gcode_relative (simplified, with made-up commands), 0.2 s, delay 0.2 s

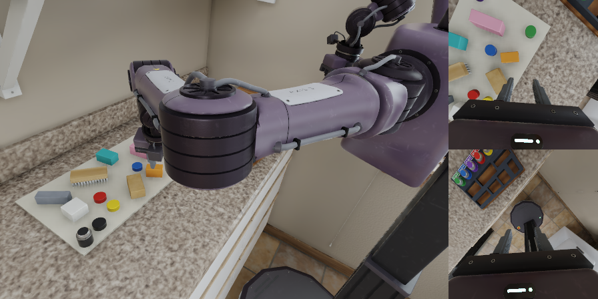R 267 -78 291, 0 0 -100, -39 -92 0, 48. L 447 395 104, 18 -18 -97, -71 -70 0, 41. Base. Camera -38 670 577, 56 -59 -59, -65 -75 13

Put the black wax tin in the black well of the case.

T2 G91 G1 X-9.4 Y45.4 Z-2.6 A0.0 B-0.4 C3.1 S43.6
